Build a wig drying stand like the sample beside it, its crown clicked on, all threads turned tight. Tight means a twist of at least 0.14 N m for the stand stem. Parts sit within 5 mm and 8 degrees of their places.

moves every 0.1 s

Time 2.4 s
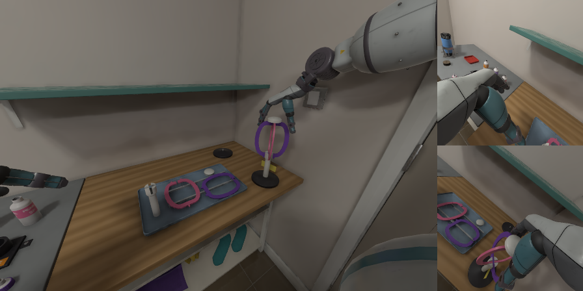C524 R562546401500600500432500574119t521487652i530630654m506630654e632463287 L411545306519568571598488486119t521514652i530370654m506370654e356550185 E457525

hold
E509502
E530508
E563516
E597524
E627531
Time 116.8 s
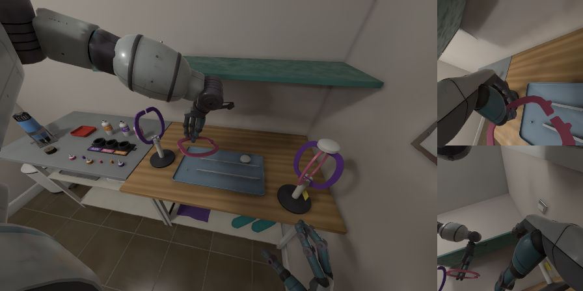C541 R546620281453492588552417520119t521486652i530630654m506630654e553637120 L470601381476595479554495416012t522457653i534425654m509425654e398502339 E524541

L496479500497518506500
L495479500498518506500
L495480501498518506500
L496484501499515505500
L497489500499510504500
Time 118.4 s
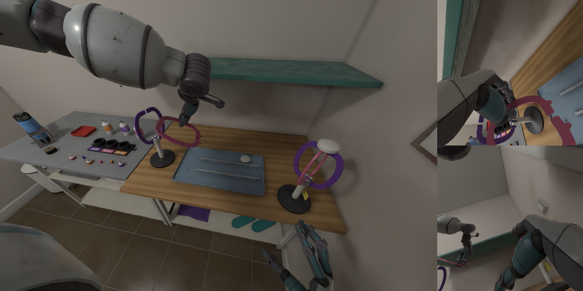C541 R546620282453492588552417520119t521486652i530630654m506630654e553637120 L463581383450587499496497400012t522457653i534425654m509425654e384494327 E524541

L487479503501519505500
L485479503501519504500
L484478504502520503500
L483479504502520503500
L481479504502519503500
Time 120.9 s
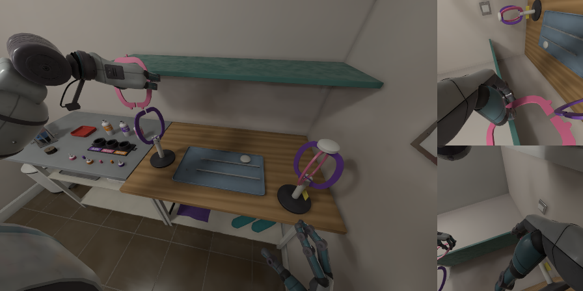C541 R546620282453492588552417521119t521486652i530630654m506630654e554637120 L437545386505537593400499506012t522457653i534424654m509425654e340582275 E524541

L496498496513515499500
L496498496512515498500
L496498496512515498500t499483495
L496499497512516497500
L497501497512516497500
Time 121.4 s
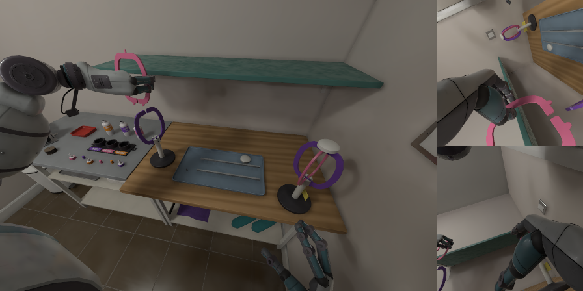C541 R546620282453492588552417520119t521486652i530630654m506630654e554637120 L436543384532516594405499532012t522457653i534425654m509425654e346598270 E524541

L497503498511515496500
L498507498509513496500t500484495i499507498m499509496
L498509499507510497500t500485495m499508496
L499514499i499506498
L499515500502502500500t500486495m500508497
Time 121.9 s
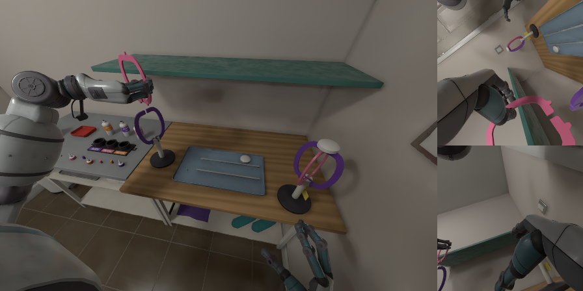C541 R546620282453492588552417521119t521486652i530630654m506630654e553637120 L436546382550500586414498550012t522457653i534424654m508425654e355612270 E524541

L500511500
Lt500485495i499507498
Lt500484495i499508498m499509496
Lt500483495m499510496
hold
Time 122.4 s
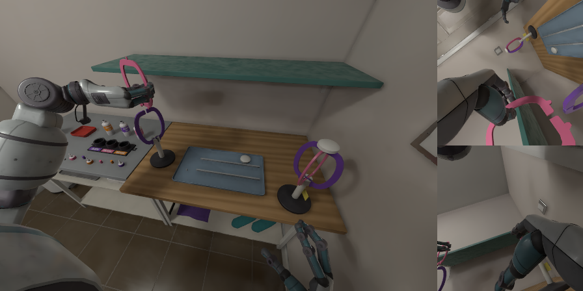C541 R546620282453492588552417520119t521486652i530630654m506630654e553637120 L436549382551500586414498551012t522457653i534424655m508425654e356614269 E524541

hold
L499502499t500484495m500509496e498498498
L498504498499501501500
L498505498499502501500t500486496i499507498m500508497
L498505498499503501500i499506498
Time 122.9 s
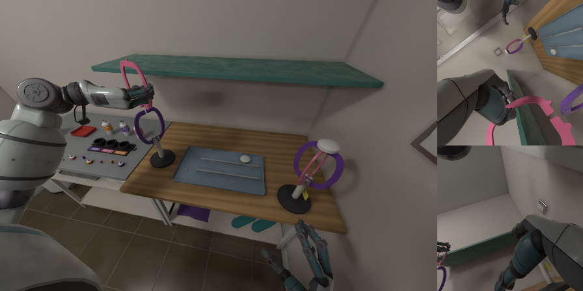C541 R546620282453492588552417520119t521486652i530630654m506630654e553637120 L435550382552501586415497552012t522457653i534425655m509425654e356613268 E524541

L499507499t500487496
L499508500
L500508500
L500507500t499488496m499507497
hold
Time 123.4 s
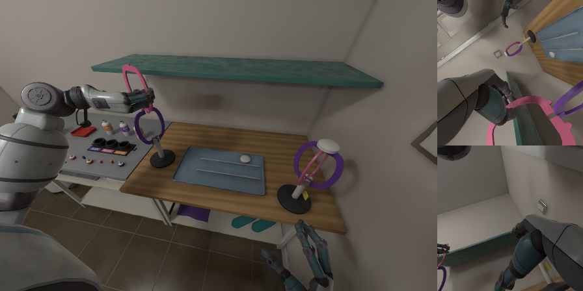C541 R546620282453492588552417520119t521486652i530630654m506630654e553637120 L435553382553502585415497553012t522458653i534424654m509425655e357615267 E524541

hold
Lt500487496
L500500499t500486495m500508496
hold
Li499507498
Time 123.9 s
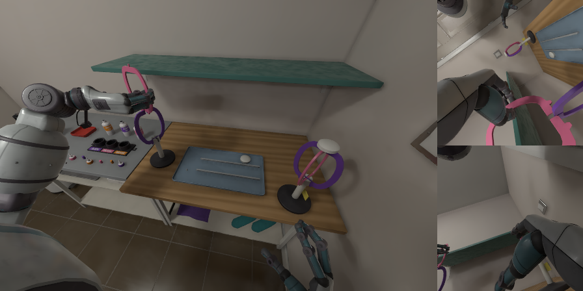C541 R546620282453492588552417520119t521486652i530630654m506630654e553637120 L435554381553502585415497553012t522458653i534425654m509426654e357616267 E524541

Lt500484495m499509496
L500502500t500482494i499508497
L500506500501501500500m499510496
L499511500
L499516500t501481494
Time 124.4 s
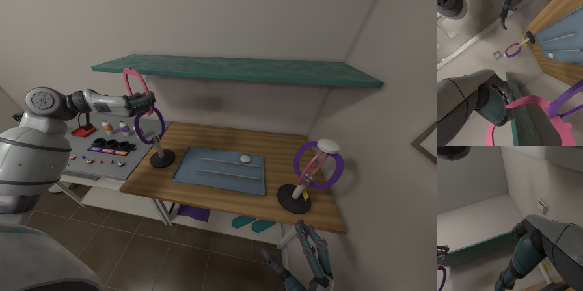C541 R546620282453492588552417520119t521486652i530630654m506630654e553637120 L435557381554501584416497554012t522458653i534425654m509426654e358617266 E524541

L500523500500500501500e504509489
L501531500e507513485
L500538500e510516483
L500542500e513519482
L500541501e512517483
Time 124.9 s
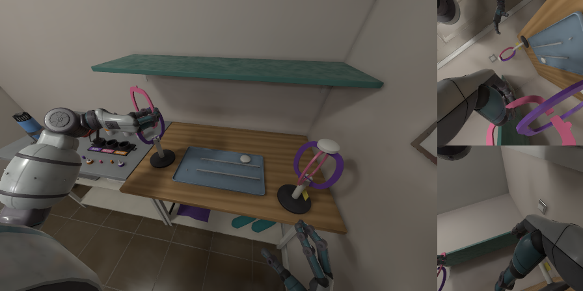C541 R546620282453492588552417521119t521486652i530630654m506630654e553637120 L435575381554501584416496554012t522457653i534425654m509426654e363625259 E524541

L500537501e511515485
L500530500e509511488
L500523499e506508491
L500513500e503504494
L500506500
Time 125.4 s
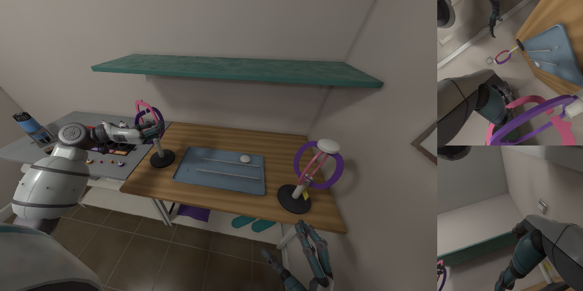C541 R546620282453492588552417520119t521486652i530630654m506630654e554637120 L435586382554501584416496554012t522457653i534425654m509426654e367630253 E524541

hold
hold
L500499500
hold
hold
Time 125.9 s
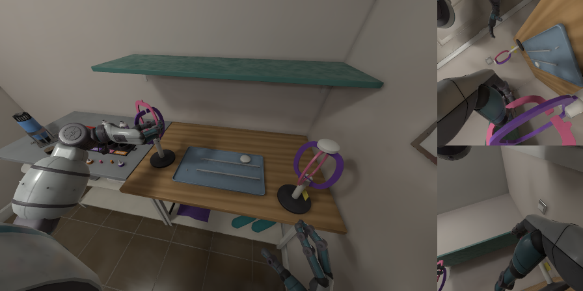C541 R546620282453492588552417520119t521486652i530630654m506630654e553637120 L435587382554501584416496554012t522457653i534425654m509426654e367630253 E524541

L500503501501500500500t500482494i498509497
L501506501502499499500
L501508501
L501508500
L500508500
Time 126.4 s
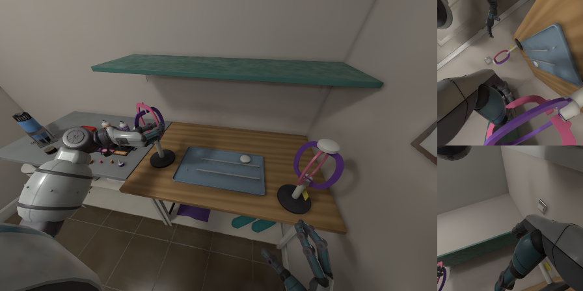C541 R546620282453492588552417520119t521486652i530630654m506630654e553637120 L436590382553499585416496553012t522457653i533425654m509426654e369633252 E524541

L499508500
hold
L500502500
hold
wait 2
L500503500
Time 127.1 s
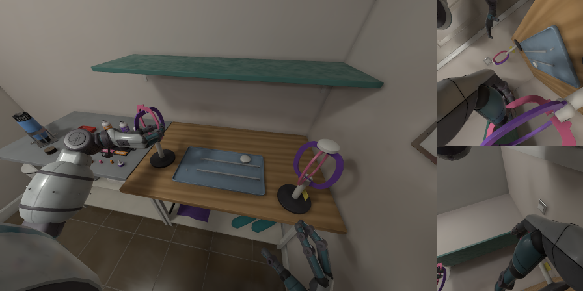C541 R546620282453492588552417520119t521486652i530630654m506630654e553637120 L435591382553499585416496553012t522457653i533425654m509426654e370633251 E524541

L500505500
L500508500
L500507500
L500507500
L500505500
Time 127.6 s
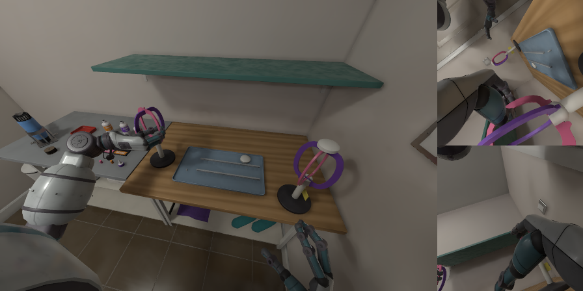C541 R546620282453492588552417520119t521486652i530630654m506630654e553637120 L435595382553499585416496553012t522457653i533425654m509426654e372635250 E524541

L500504500
hold
hold
hold
L500500500500498500500t500491498i500505499m500505498
L500500499500495500500t501500500i500501500m500501500
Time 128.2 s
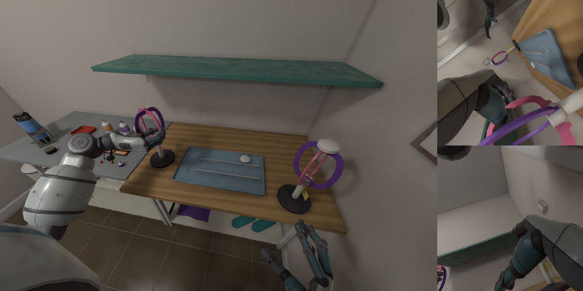C541 R546620282453492588552417520119t521486652i530630654m506630654e553637120 L436595382552499585415496552012t521458653i534424654m509425654e372635250 E524541

L501501499500492500500t500501500i500499500m500499500e500502487
L502501499500491500500
L502501498500491500500t500500499i500499500m500499500
L501500496500492500500t500501500i500499500m500499500
L500500489500494500500t500505500i500495500m500495500
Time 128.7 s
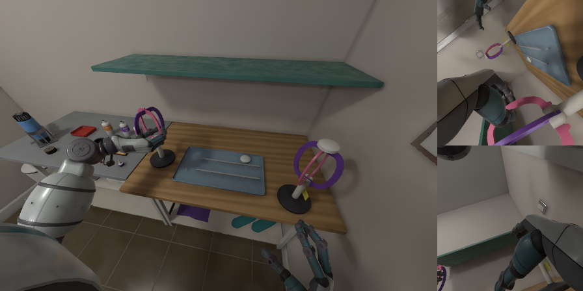C541 R546620281453492588552417520119t521486652i530630654m506630654e553637120 L436595381539500592408496539017t521460653i534422654m509423655e373636243 E524541

L498500481500496500500t500510500i500491500m500490499
L498499473500497500500t500512500i500488500m500488500
L498499468501498500500t500512500i500488500m500489500
L496500465t500511500i500488500m500490500
L493500465t500511500i500489500m500490500e505499462
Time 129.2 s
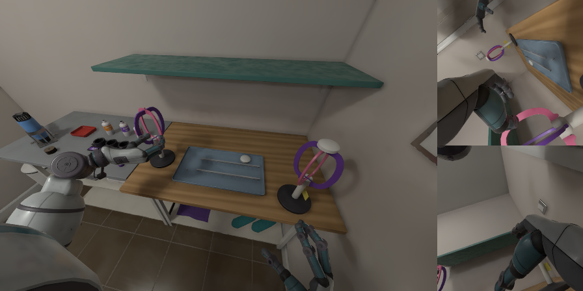C541 R546620282453492588552417520119t521486652i530630654m506630654e553637120 L434595366535499594406496535050t521477653i534405654m509407654e375638228 E524541

L491500468500500500500t500509500i500492500m500491500e503497465
L492501473499500500500i500496500
L500504481496500501500i500499500
L508507489492501502500
L520511497488501503500
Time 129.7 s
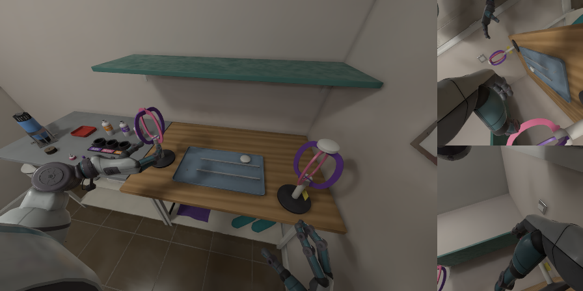C541 R546620282453492588552417520119t521486652i530630654m506630654e553637121 L434598356535507593407497536064t521484653i534399654m509400654e374635215 E524541

L527515502485502503500
L533516506483502504500
L534517509481502505500
L536516511481502505500
L537517512481502505500
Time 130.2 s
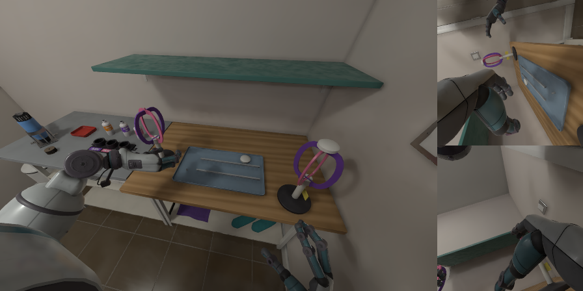C541 R546620282453492588552417520119t521486652i530630654m506630654e553637120 L451607359536537586408501538064t521484653i534399654m509400654e359624230 E524541

L540516512481502505500
L542515512481501505500
L545514511482501505500
L546513510483500505500
L544510508484499505500e503477567
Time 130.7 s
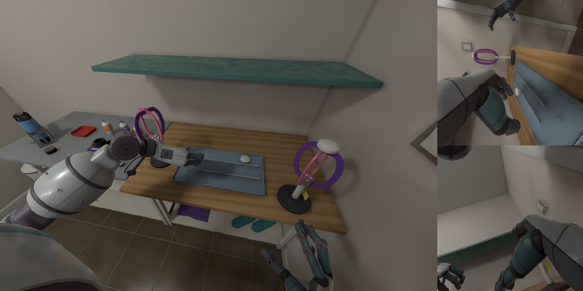C541 R546620282453492588552417520119t521486652i530630654m506630654e553637120 L472616364531565569407505537064t521484653i534399654m509400654e353612263 E524541

L541507506486498504500e509483560
L539505506488498503500e519495552
L541505505489497503500e534515544
L543503505489496503500e551533538
L547503505489496503500e557535537
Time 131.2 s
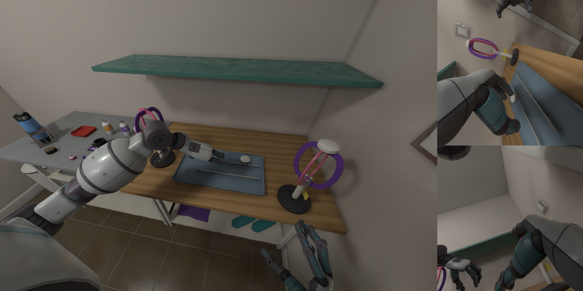C541 R546620282453492588552417520119t521486652i530630654m506630654e553637120 L493619366523580556405506531064t521484653i534399654m509400654e366614289 E524541

L549503508487496503500e558525542
L550503512486495504500e559515546
L551504517484495505500e564510547
L550505522483496505500
L547505526482496505500
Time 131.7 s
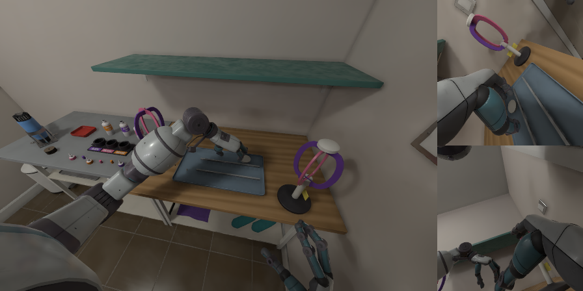C541 R546620282453492588552417520119t521486652i530630654m506630654e553637120 L515622372513592537403505523064t521484653i534399654m509400654e398622311 E524541

L542506529482497506500
L539506531482497506500
L536509531483497505500
L531515528485497504500
L524519523488498503500
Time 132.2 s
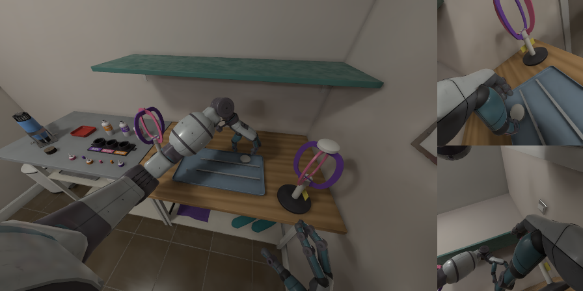C541 R546620282453492588552417520119t521486652i530630654m506630654e553637120 L536627386501600504401501516064t521484653i534399654m509400654e426617328 E524541

L515519514493499502500
L507516507497499501500
L502509502
hold
hold
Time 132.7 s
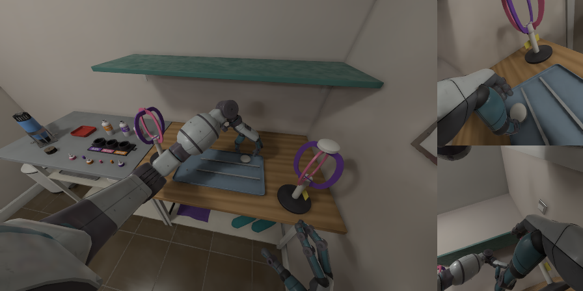C541 R546620282453492588552417520119t521486652i530630654m506630654e553637120 L539632389500600499401500515064t521484653i534399654m509400654e434616329 E524541

hold
hold
L499507500
L499513499500500499500
L500520499
L500520500
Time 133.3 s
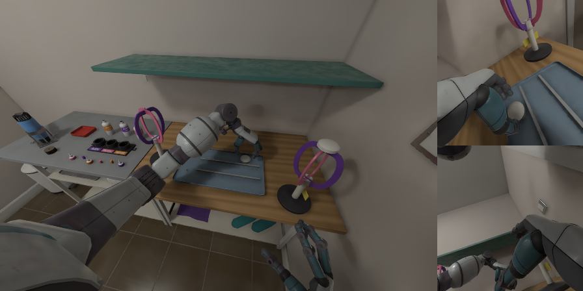C541 R546620282453492588552417520119t521486652i530630654m506630654e554637120 L539637389501600500401501515064t521484653i534399654m509400654e433618328 E524541

L500520499500500499500
L500516500
L500512500
L500508500
L500506500
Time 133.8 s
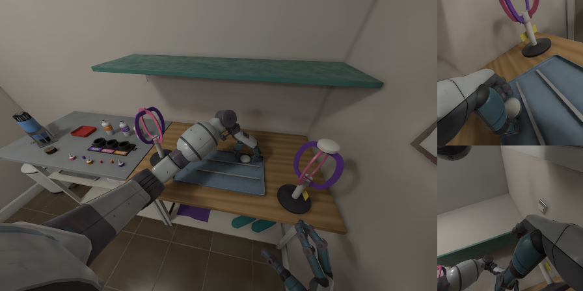C541 R546620282453492588552417520119t521486652i530630654m506630654e554637121 L539644389502600500401502515064t521484653i534399654m509400654e432621326 E524541

hold
hold
L499505500t500498500i500502500m500502500
L499504500t500494500i500505500m500505500
L499504500500500499500i500509500m500509500
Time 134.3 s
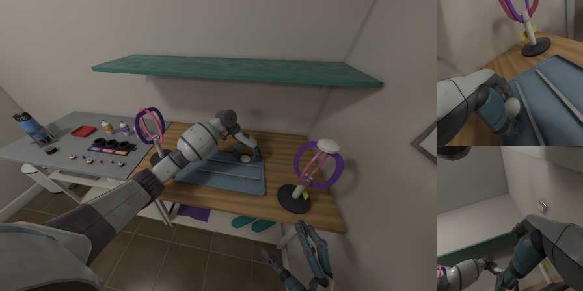C541 R546620282453492588552417520119t521486652i530630654m506630654e553637121 L539644389501600500401501515060t521483653i534403654m509403654e432620326 E524541

Li500505500m500505500
Li500505500m500505500
Li500503500m500503500
Lt500495500
hold
Lt500494500
L501503500
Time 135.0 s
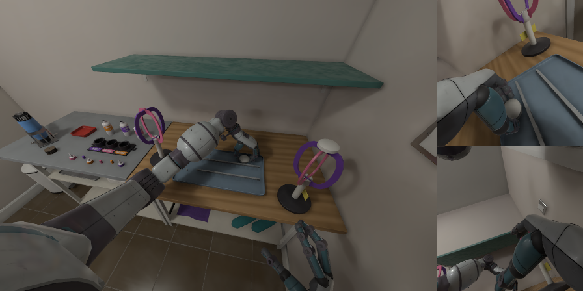C541 R546620282453492588552417520119t521486652i530630654m506630654e554637121 L539644389501600500401501515052t521482653i534409655m509409654e432620326 E524541

L501498500t501497500
L501492500t501494500i500502500m500503500
L500485501t501494499i500503499m500503499
L500481500i500504499m500504499
L500482500t500494500i500504500m500504499
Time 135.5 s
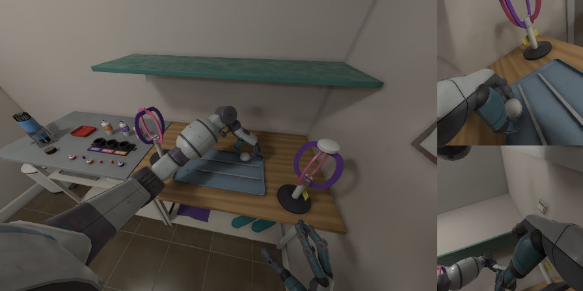C541 R546620282453492588552417520119t521486652i530630654m506630654e554637120 L539638389502600500401502515050t521480653i534410654m509410654e432619327 E524541

L500486500
L500492500t500493500
hold
hold
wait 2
L498493499500499500500
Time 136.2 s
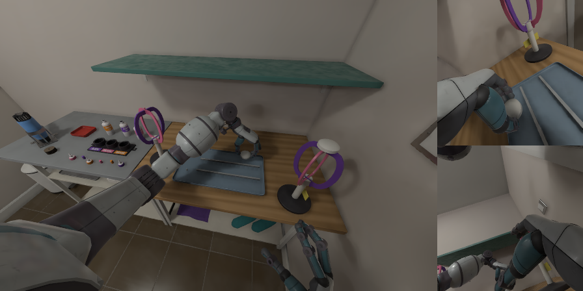C541 R546620282453492588552417520119t521486652i530630654m506630654e553637120 L539635389502600500401502515049t521480654i534410655m509410654e432618328 E524541

L494484496501498499500
L484474490503495498500
L475470484505493497500
L466467479507490497500
L463468476508488497500e456507480
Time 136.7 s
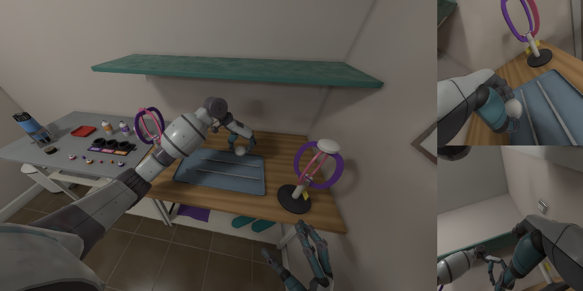C541 R546620282453492588552417521119t521486652i530630654m506630654e554637120 L528621382505599509400505503049t521480654i534410655m509410654e420618325 E524541

L460469475507488497500
L460469477507488497500
L459467481506490498500
L459466485505492499500
L459465491503494500500
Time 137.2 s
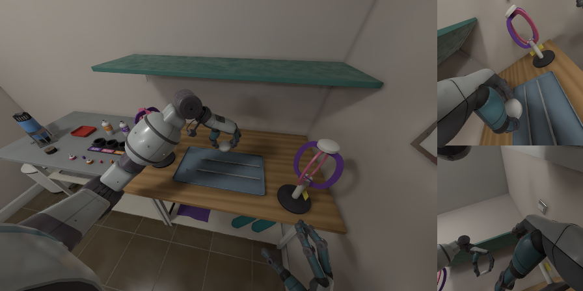C541 R546620282453492588552417520119t521486652i530630654m506630654e554637120 L507605373507597522401510486049t521480654i534410655m509410654e398618316 E524541

L459464495502495500500e471484496
L460462498500496500500e475482499
L460461501e477479502
L460460505499499501500e478475505
L460461507e480474506
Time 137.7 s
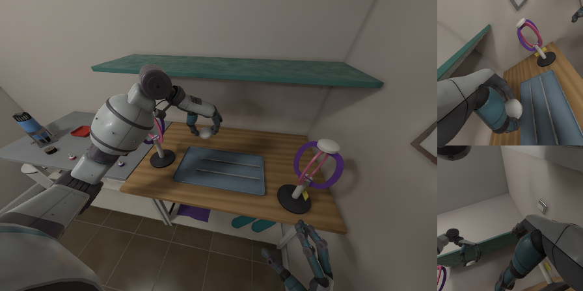C541 R546620282453492588552417520119t521486652i530630654m506630654e554637120 L487585373506597523402510481049t521480654i534410655m509410654e385608315 E524541

L459462509498499502500e482474506
L458464510497499502500
L457466512496500501500
L455470513496500501500
L453473514495499501500
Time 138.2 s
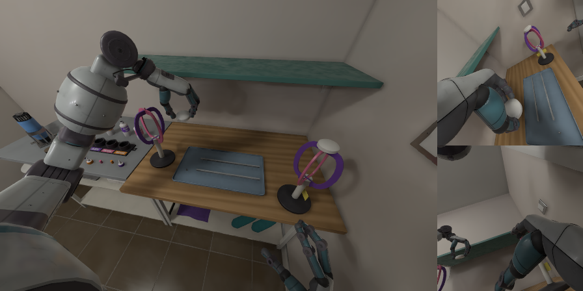C541 R546620282453492588552417520119t521486652i530630654m506630654e553637120 L467570377504598519402508481049t521480654i534410655m509410654e375596316 E524541

L452475515495498501500e485479500
L450480517494498501500e477472495
L449485519494498501500e470466490
L448488521493498501500e474468491
L449493521493498501500e478470491
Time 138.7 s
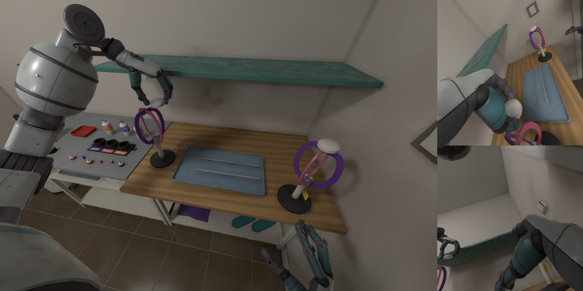C541 R546620282453492588552417520119t521486652i530630654m506630654e554637121 L439560387503600507403504477049t521480654i534410655m509410654e364582314 E524541

L454498520494498501500e478470489
L461502516495498501500e482477490
L474508510497499501500
L485510506
L495508503
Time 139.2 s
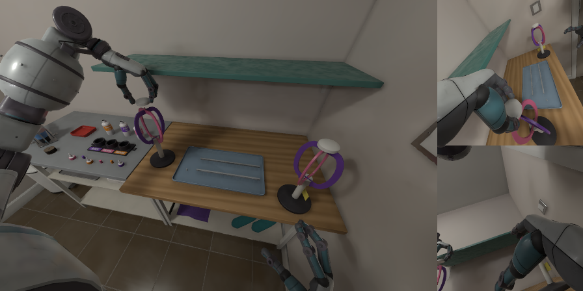C541 R546620281453492588552417521119t521486652i530630654m506630654e554637120 L424562392502600501403502475049t521480654i534410655m509410654e357574309 E524541

L499503501
hold
hold
hold
L500502500499500500500
L500504500
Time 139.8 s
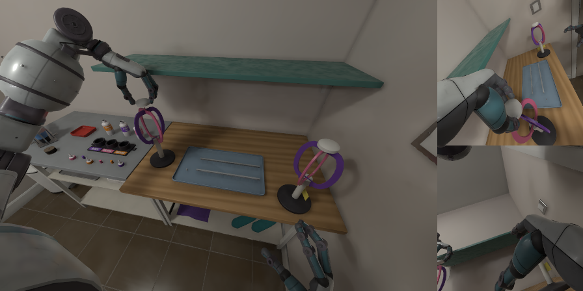C541 R546620282453492588552417520119t521486652i530630654m506630654e553637120 L424563392502600500403502475049t521480654i534410655m509410654e356574309 E524541

L500506499498500500500
L500506499
L499506499
L499506500499500500500
L500506500
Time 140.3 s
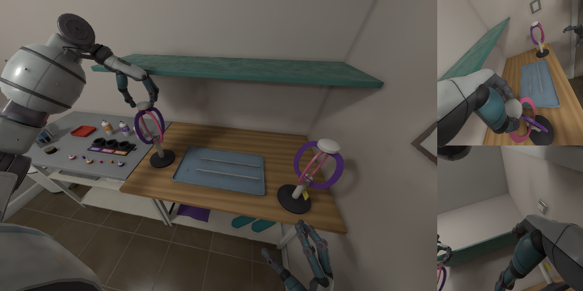C541 R546620282453492588552417520119t521486652i530630654m506630654e553637120 L424566392502600498403501475049t521480654i534410655m509410654e356575308 E524541

L500507500
L500507500
L500507500
L500506500
L500506500
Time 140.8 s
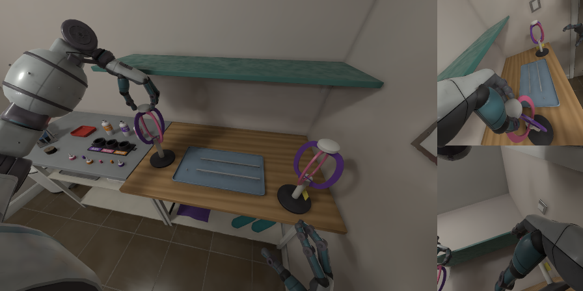C541 R546620282453492588552417520119t521486652i530630654m506630654e553637120 L424569392502600498403501475049t521480654i534410655m509410654e356577307 E524541

hold
hold
L500505501
hold
hold
hold
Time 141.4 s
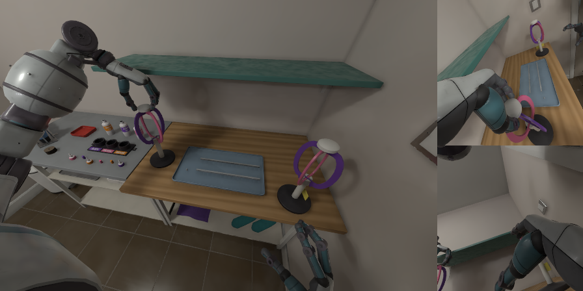C541 R546620282453492588552417520119t521486652i530630654m506630654e553637121 L424570392502600498403501475049t521480654i534410655m509411654e356577307 E524541

L500505501t501491499i499505499
L500507501t501482497i498509498m500507498
L500508500t502473495i498513497m500511497
L500509500t502473495i498513497m500512497
L500510501i498514497m500513497
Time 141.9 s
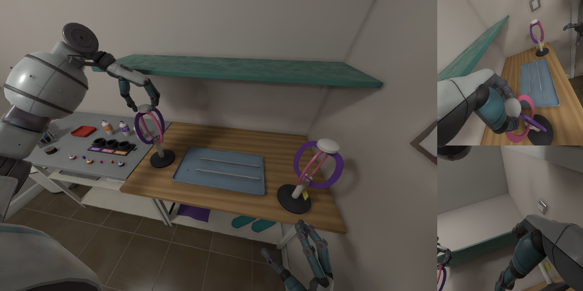C541 R546620282453492588552417520119t521486652i530630654m506630654e553637121 L424571392502600498403501475046t521478653i534411654m509412654e356578307 E524541

L500511501t503473494i498514497
L500512501m500512497
hold
hold
L500511502499500501500
L500508502
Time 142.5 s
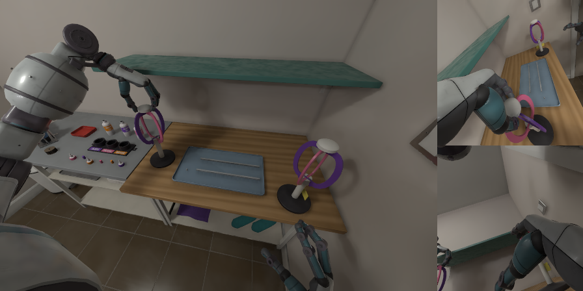C541 R546620282453492588552417520119t521486652i530630654m506630654e553637121 L424571392502600499403502475046t521478653i534412654m509412654e356578307 E524541

L500505502
L499501501
L499498501
L500496500
L500495500
